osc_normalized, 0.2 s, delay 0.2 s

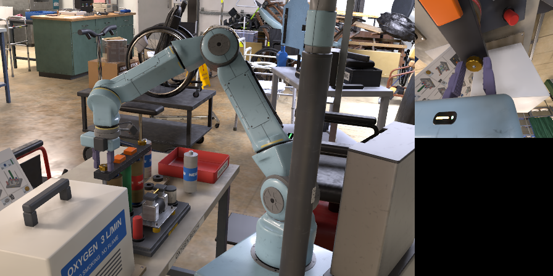R 524 188 242, -1 0 -100, -96 -29 1, 34. Base. Camera -419 925 735, 59 -74 -32, -77 -64 4

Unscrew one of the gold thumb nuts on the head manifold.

[0.015, 0.033, -0.001, 0.002, 0.001, -0.644, 0.06, 0.000, 0.000, 0.000]
